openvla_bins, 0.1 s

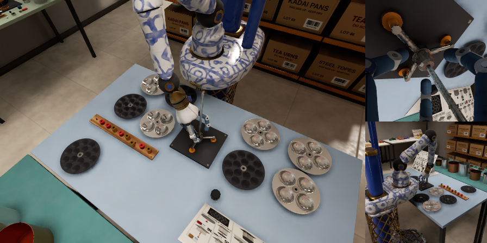R 65 48 783, 44 72 54, 70 10 -70, 56, tips 0 -36 147, 31 18 146, -31 18 147. Base. Camera 1515, -3 -58 -82

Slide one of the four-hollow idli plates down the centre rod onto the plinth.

125 124 124 128 128 128 100 128 128 128 128 128 128 128 128 128 128 128 128
